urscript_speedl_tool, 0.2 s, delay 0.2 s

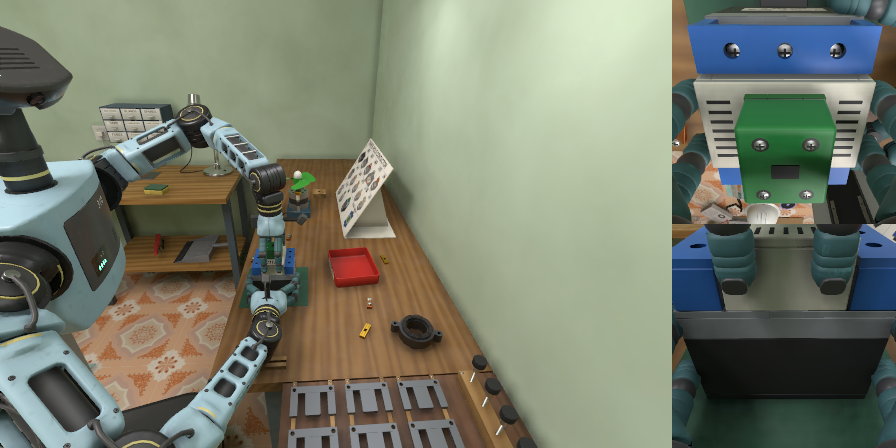R -152 537 648, -8 14 99, 100 0 8, 109, tips 19 -61 130, 19 64 130, -19 63 130, -19 -60 130. L -155 480 690, 0 100 -1, 7 -1 -100, 87, tips 19 51 131, 19 -51 131, -19 -51 131, -19 52 131. Base. Camera 582, 1 48 88, 100 -3 0

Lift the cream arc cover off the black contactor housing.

speedl(in_tool([-0.008, 0.000, -0.003, 0.00, 0.00, 0.00]), a=5) # right
rq_move(50) # right
set_thumb([0.000, 0.038, -0.008]) # right
set_index([0.000, -0.050, -0.023]) # right
set_middle([0.000, -0.051, -0.024]) # right
set_ring([0.000, 0.054, -0.025]) # right
speedl(in_tool([0.000, 0.000, 0.000, 0.00, 0.00, 0.00]), a=5) # left
rq_move(101) # left
set_thumb([0.000, -0.107, -0.034]) # left
set_index([0.000, 0.145, -0.080]) # left
set_middle([0.000, 0.148, -0.080]) # left
set_ring([0.000, -0.145, -0.079]) # left
set_base([0.000, 0.000, 0.00])
